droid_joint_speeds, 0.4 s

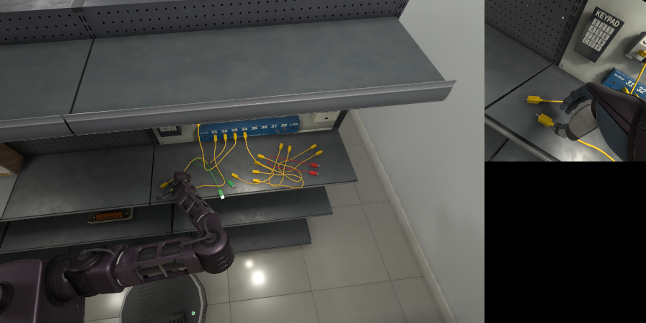R joints 54 106 -81 127 57 -23 56, 365 -364 1106, 11 25 -96, 99 -16 7, 25, tips 13 21 104, 18 58 105, 3 59 105, -10 59 102, -23 60 92. Torso joints 838. Base. Camera -100 -508 2001, 48 -14 -87, -28 -96 -1

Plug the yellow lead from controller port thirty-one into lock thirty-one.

[0.01, -0.01, -0.02, 0.00, -0.04, 0.00, 0.03, 0.69, 0.000, 0.000, 0.000, 0.000, 0.000, 0.000, 0.000, 0.000, 0.000, 0.000, 0.000, 0.000, 0.000, 0.000, 0.000, 0.000, 0.000, 0.000, 0.000]
